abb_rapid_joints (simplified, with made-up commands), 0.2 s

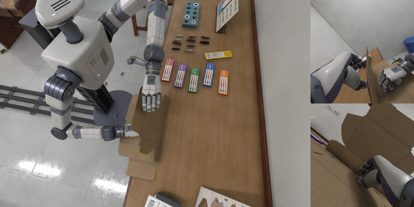R joints -19 25 2 130 63 -20 -38, 479 -184 823, 73 34 -59, 50 31 81, 10, tips 15 36 124, 21 61 125, 4 61 126, -12 61 122, -27 64 109. L joints 131 19 -121 110 -17 0 141, 464 -141 1031, 13 -46 -88, -26 84 -48, 49, tips 14 -10 125, 21 -75 125, 4 -75 125, -12 -75 122, -27 -77 109. Torso joints 570. Base. Camera 624 -395 1676, -18 38 -90, 93 37 -3
T_ROB_R: MoveAbsJ [-18.9,25.5,1.6,129.6,62.7,-20.3,-38.2], v10, fine, tool0;
T_ROB_R: g_MoveTo 10.0;
T_ROB_R: Set_thumb [15.3,36.3,124.0];
T_ROB_R: Set_index [21.0,61.2,125.3];
T_ROB_R: Set_middle [4.4,61.2,125.6];
T_ROB_R: Set_ring [-12.3,61.4,121.7];
T_ROB_R: Set_little [-27.1,63.8,109.4];
T_ROB_L: MoveAbsJ [130.7,18.6,-121.3,110.3,-16.9,0.0,140.8], v10, fine, tool0;
T_ROB_L: g_MoveTo 49.5;
T_ROB_L: Set_thumb [14.2,-10.1,124.7];
T_ROB_L: Set_index [21.0,-74.5,125.5];
T_ROB_L: Set_middle [4.0,-74.6,125.2];
T_ROB_L: Set_ring [-12.2,-75.2,121.9];
T_ROB_L: Set_little [-27.3,-77.4,109.3];
Set_torso [570.0];
Set_base [0.0,0.0,0.0];

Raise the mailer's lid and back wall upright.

T_ROB_R: MoveAbsJ [-18.9,26.0,1.3,128.9,63.3,-20.0,-38.6], v20, fine, tool0;
T_ROB_R: g_MoveTo 33.8;
T_ROB_R: Set_thumb [14.3,12.2,126.5];
T_ROB_R: Set_index [21.0,60.5,125.3];
T_ROB_R: Set_middle [4.4,60.7,125.6];
T_ROB_R: Set_ring [-12.3,61.5,121.7];
T_ROB_R: Set_little [-27.6,63.4,109.4];
T_ROB_L: MoveAbsJ [130.6,18.4,-121.2,110.1,-16.8,0.1,140.8], v10, fine, tool0;
T_ROB_L: g_MoveTo 45.6;
T_ROB_L: Set_thumb [15.2,-14.6,124.7];
T_ROB_L: Set_index [21.0,-74.7,125.5];
T_ROB_L: Set_middle [4.1,-74.9,125.5];
T_ROB_L: Set_ring [-12.2,-75.0,121.9];
T_ROB_L: Set_little [-27.2,-77.2,109.3];
Set_base [0.1,0.0,0.0];
